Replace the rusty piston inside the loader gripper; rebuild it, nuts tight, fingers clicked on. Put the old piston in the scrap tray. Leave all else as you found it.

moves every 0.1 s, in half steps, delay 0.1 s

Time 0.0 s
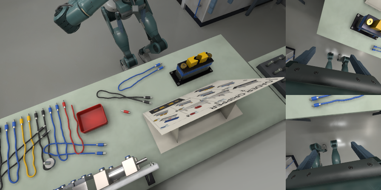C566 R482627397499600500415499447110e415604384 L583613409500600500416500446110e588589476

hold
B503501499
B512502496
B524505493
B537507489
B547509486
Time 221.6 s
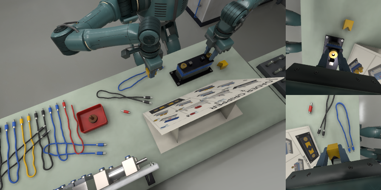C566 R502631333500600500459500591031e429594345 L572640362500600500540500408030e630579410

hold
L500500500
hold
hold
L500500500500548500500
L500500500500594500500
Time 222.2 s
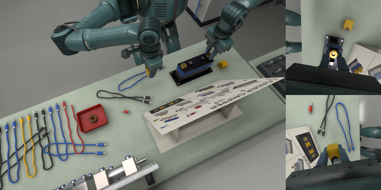C566 R502631333500600500459500591031e429594345 L573640362500600500538500408024e630579410

L500500500500616500500e505518495
L500500500500616500500
L500500500500616500500
L500500500500616500500e504516497
L500500500500618502500
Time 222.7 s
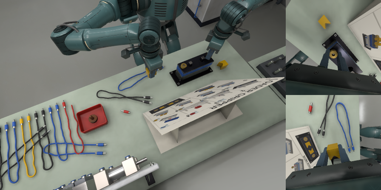C566 R502632333500600500459500591031e429594345 L573640362500600500441500419024e631584408

L500500500500618500500
L500500500500618500500e501516496
L500500500500618500500
L500500500500618500500
L498500500500616500500e499510496
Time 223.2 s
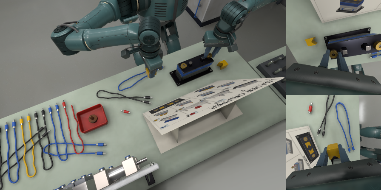C566 R502631333500600500459500591031e429594345 L573640362500600500401500511024e632588408

L498500498500616500500
L498500500500618500500
L498500500500618500500
L498500500500616500500e499512496
L498500500500618500500
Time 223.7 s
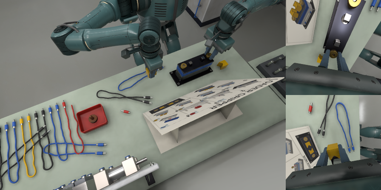C566 R502631333500600500459500591031e429594345 L573640362500600500459500591024e632592407

L498500500500618500500
L498500500500618500500e500508498
L498500500500616500500
L498500500500618500500
L498500500500618502500
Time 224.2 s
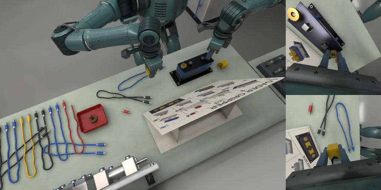C566 R502631333500600500459500591031e429594345 L573640362501600500559500581024e632595406

L498500500500618502500e500510498
L498500500500616500500
L498500500500618500500
L498500500500616500500e500508498
L498500500500618500500
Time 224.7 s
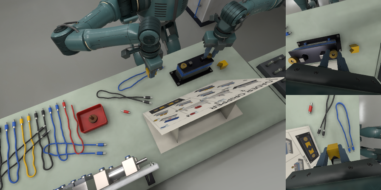C566 R502631333500600500459500591031e429594345 L573640362500600500599500490024e632598406

L498500500500610500514
L498500500500570500506
L500500500500528500500
hold
L500500500500492500500
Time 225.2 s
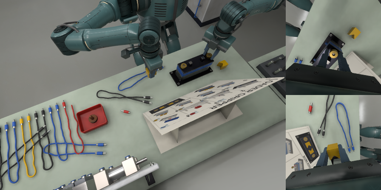C566 R502631333500600500459500591031e429594345 L573640362500600500574500433030e632600405

L500500500500454500500
L500500500500412500500e500488502
L500500500500388500500
L500500500500384500500
L500500500500382500500e500490502
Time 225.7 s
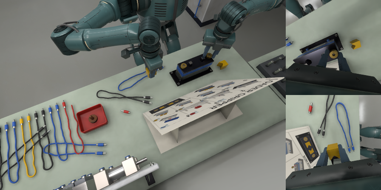C566 R502631333500600500459500591031e429594345 L573640362500600500599500489030e632598405

L500500500500382500500
L500500500500382500500
L500500500500382500500e501484504
L502500500500382500500
L500498500500384500500
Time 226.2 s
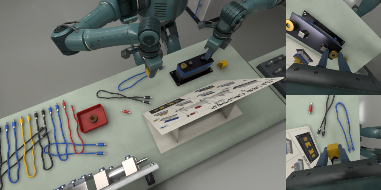C566 R502632333500600500459500591031e429594345 L573640362500600500559500581030e632596406

L500500500500384500500
L500500500500382500500e498484502
L500500500500382500500
L500500500500384500500
L500500500500384500500
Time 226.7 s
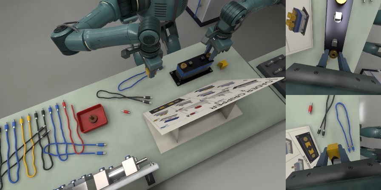C566 R502631333500600500459500591031e429594345 L573640362500600500459501591030e632592407

L500500500500382500500e498484502
L500500500500384502500
L500500500500384502500
L500500502500382500500e499484504
L500500500500382500500
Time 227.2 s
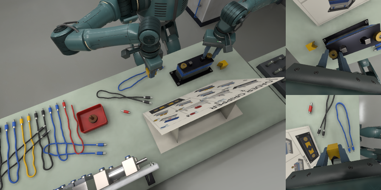C566 R502631333500600500459500591031e429594345 L573640362500600500401500511030e632589407

L500500500500384500500
L500500500500384500500e499484504
L500500500500384500500
L500500500500384500500e497480505
L500500500500382500500
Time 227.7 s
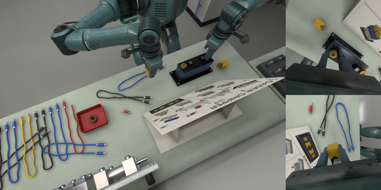C566 R502631333500600500459500591031e429594345 L573640362500600500441500420030e631585408

L500498500500382500500
L500500500500384500500e495478505
L500500500500390500500
L500500500500428500500
hold
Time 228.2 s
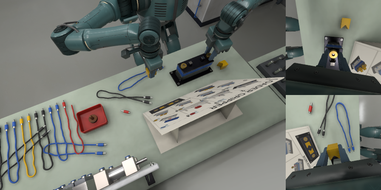C566 R502631333500600500459500591031e429594345 L573640362500600500536500407030e630580409

L500500500500496500500
L500500500500500500470
hold
hold
hold
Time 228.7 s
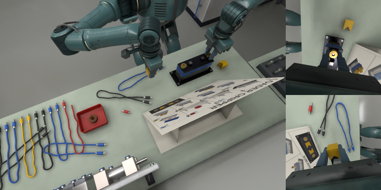C566 R502631333500600500459500591031e429594345 L573640362500600500540500409024e630579409

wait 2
L500500500500546500500
L500500500500594500500
L500500500500614500500e505518497
L500500500500618500500
L500500500500616500500
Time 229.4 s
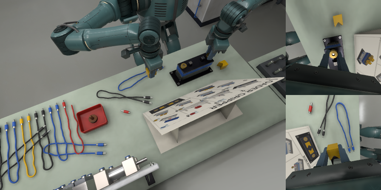C566 R502631333500600500459500591031e429594345 L573640362500600500489500401024e630582409

L500500500500616500500e504514497
L500500500500616500500
L500500500500616500500
L500500500500616500500
L500500498500618500500e502512498
